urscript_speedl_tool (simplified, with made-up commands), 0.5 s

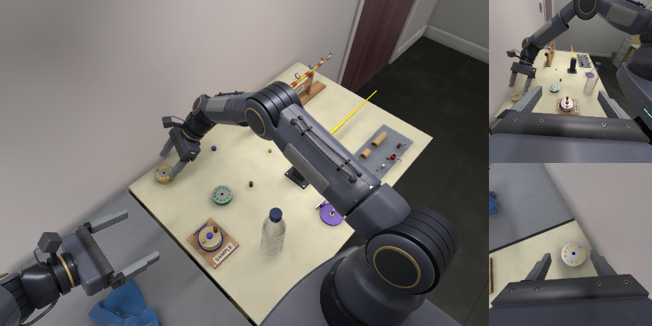R -253 814 566, -62 73 -30, -43 0 90, 77. L -228 605 246, 70 35 62, 67 -2 -74, 110. Base. Camera 882, -2 82 57, 100 2 0

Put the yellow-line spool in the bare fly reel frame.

right: speedl(in_tool([0.012, 0.008, 0.038, 0.00, 0.00, 0.00]), a=5)
right: rq_move(77)
left: speedl(in_tool([0.000, 0.000, 0.000, 0.00, 0.00, 0.00]), a=5)
left: rq_move(0)
set_base([0.000, 0.000, 0.000])
